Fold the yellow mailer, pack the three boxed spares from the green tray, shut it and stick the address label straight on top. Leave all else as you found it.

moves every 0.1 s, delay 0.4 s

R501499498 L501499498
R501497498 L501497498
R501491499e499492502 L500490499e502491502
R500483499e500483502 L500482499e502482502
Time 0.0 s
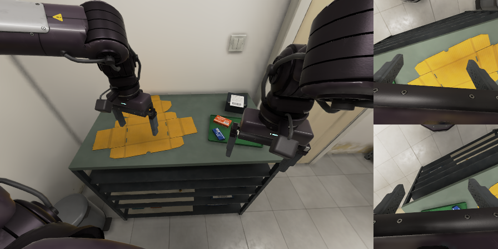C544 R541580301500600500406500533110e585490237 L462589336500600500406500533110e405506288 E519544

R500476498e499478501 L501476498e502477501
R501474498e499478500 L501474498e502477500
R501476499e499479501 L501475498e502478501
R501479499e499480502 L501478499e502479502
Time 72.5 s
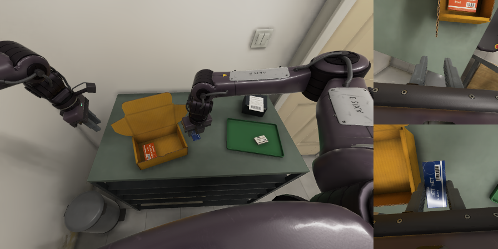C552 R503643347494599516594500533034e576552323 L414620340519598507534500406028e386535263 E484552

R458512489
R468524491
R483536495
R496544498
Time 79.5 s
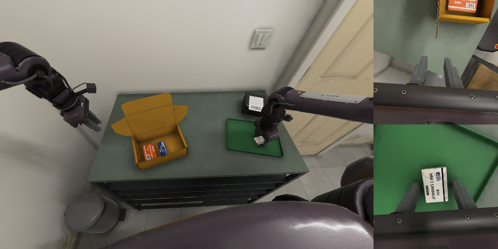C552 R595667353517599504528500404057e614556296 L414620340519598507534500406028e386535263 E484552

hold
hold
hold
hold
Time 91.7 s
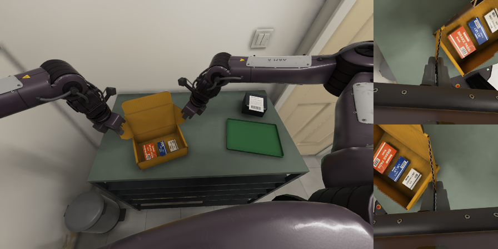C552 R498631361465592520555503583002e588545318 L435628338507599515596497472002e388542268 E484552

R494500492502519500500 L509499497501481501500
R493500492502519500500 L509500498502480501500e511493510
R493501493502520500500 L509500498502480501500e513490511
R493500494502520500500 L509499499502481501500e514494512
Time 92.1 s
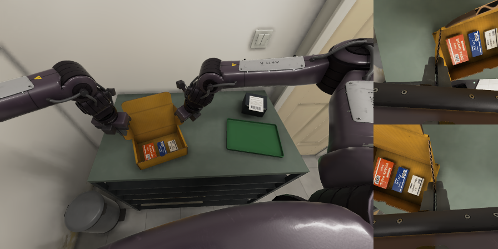C552 R495631357473591531577501564002e583545320 L438628337501598518600499501002e391543271 E484552

R493501494502518500500 L508500499503482501500e513492510
R497504492507511502500 L506503496507489502500e506494504
R502508490512504504500 L504506491513496504500e498500498
R505510488515501505500 L504509486516499506500e497503498
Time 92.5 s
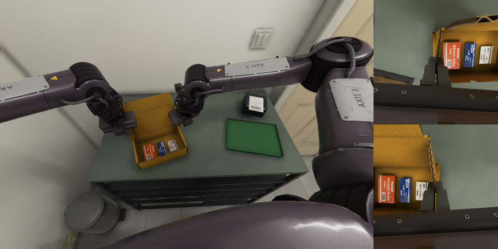C552 R492631355483590540592500539002e574545323 L442629337494598519595500530002e395541275 E484552

R505511488516500506500 L505510486517499506500
R504512490517500506500 L504511488517500506500
R504513491517501506500e497511500 L504512489517500506500
R503513492516501505500e489504503 L503511490516500506500
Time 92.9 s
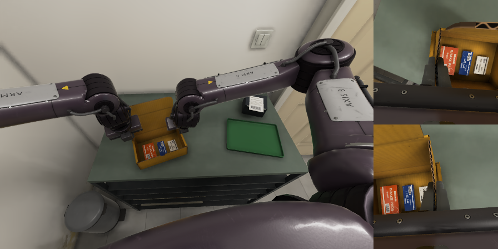C552 R492634351482581556596501530002e572548324 L445631334486593534592499539002e396539275 E484552

R502512493515500505500e480494505 L503511491515500505500
R502512494513500504500e467489506 L502510493514499505500
R503510496512501504500 L502509494512500504500
R502506498507501502500 L502505496507500502500
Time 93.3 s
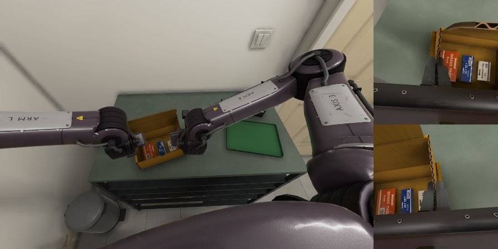C552 R493639348476565572595503530002e573552324 L446636330479581554592498539002e397542277 E484552

hold
hold
hold
L501499498501500500512
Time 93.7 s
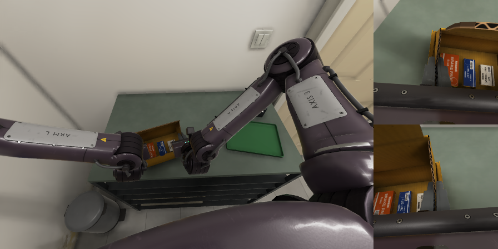C552 R494643346472547584595503530002e558548326 L447641328474567569592497538002e405549284 E484552

hold
hold
hold
hold
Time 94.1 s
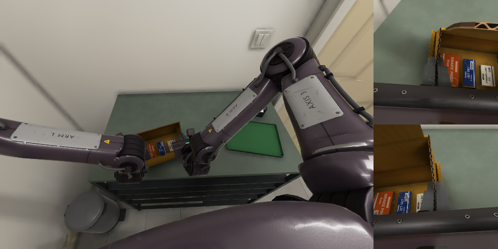C552 R494643346472547584595503531002e557548327 L447641328473567569592497538002e405550284 E484552

hold
L501492493498500500500
L503480482495502500500e499478497
L505472477493499498500e507461499
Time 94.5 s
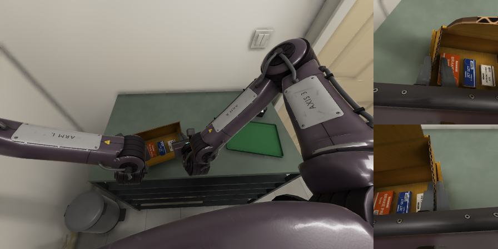C552 R494643346472547584595503530002e558548327 L447641328473567570592497538014e405550284 E484552

L506470479493492494500e514456499
L507472484494486492500e517459498
L507475488495484492500e517461496
L506478490495484492500e516463492
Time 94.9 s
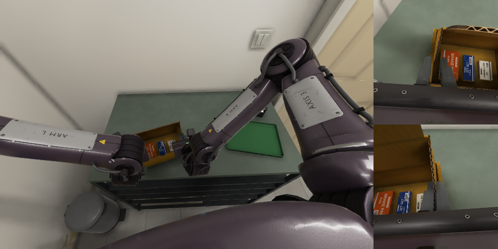C552 R494643346472547584595503530002e558548327 L448635323475570567593498537014e405546284 E484552

L506479492496484492500e513464489
L507479493496483492500e511466487
L507480495496483491500e510469484
L507481498496484491519e508472483
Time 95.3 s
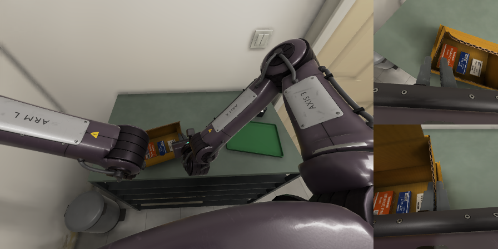C552 R494643346472547584595503530002e558548327 L450623316471579553581491558014e414523282 E484552

L506482500496484492500e506477485
L506483501496484492500e501487489
L507484503496484491500e497493492
L506485505496484491500e500491492
